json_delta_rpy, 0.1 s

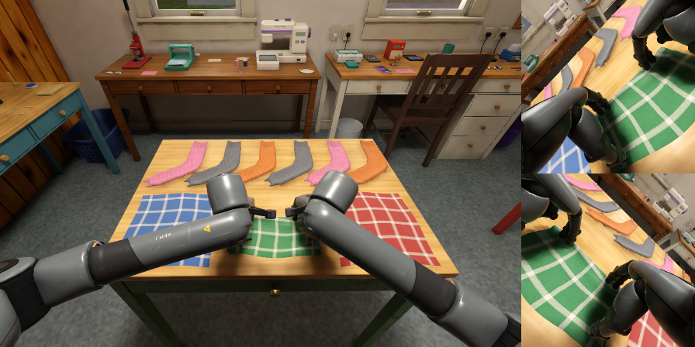R 521 -160 139, -16 -1 -99, 99 6 -16, 76, tips 17 1 123, 28 93 125, 6 93 124, -13 40 66. L 533 1 139, -15 6 -99, -96 21 16, 76, tips 17 -1 123, 28 -93 125, 6 -93 125, -13 -40 67. Base. Head -5 41. Camera 132 -7 689, 75 -7 -66, -9 -100 0

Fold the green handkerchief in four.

{"right": {"position": {"x": 4.7, "y": -0.6, "z": 0.0}, "grip": 0.81}, "left": {"position": {"x": 4.3, "y": -0.6, "z": 0.0}, "grip": 0.80, "index": {"index_x": 0.2, "index_y": 1.0, "index_z": -0.8}}}
